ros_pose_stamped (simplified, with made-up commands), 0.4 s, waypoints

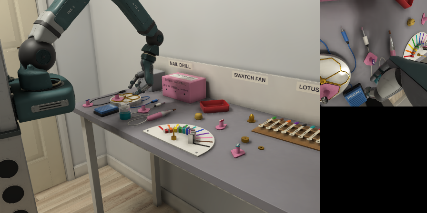R 431 110 894, -67 43 -60, 16 -71 -68, 9, tips 15 30 124, 16 64 125, 6 43 74. Base. Camera -68 -1092 1273, 44 84 -34, 88 -48 -5
pose: {position: {x: 0.4313, y: 0.1100, z: 0.8939}, orientation: {x: -0.872, y: -0.205, z: 0.310, w: 0.319}}
gripper: {position: 0.0085}
thumb: {thumb_x: 0.0152, thumb_y: 0.0300, thumb_z: 0.1239}
index: {index_x: 0.0157, index_y: 0.0639, index_z: 0.1254}
middle: {middle_x: 0.0058, middle_y: 0.0431, middle_z: 0.0740}
base: {forward: 0.0000, left: 0.0000, turn_left: 0.000}

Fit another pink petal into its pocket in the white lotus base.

pose: {position: {x: 0.4504, y: 0.0267, z: 0.8934}, orientation: {x: -0.771, y: -0.397, z: 0.329, w: 0.373}}
gripper: {position: 0.0089}
thumb: {thumb_x: 0.0153, thumb_y: 0.0297, thumb_z: 0.1239}
index: {index_x: 0.0153, index_y: 0.0631, index_z: 0.1254}
middle: {middle_x: 0.0057, middle_y: 0.0432, middle_z: 0.0742}
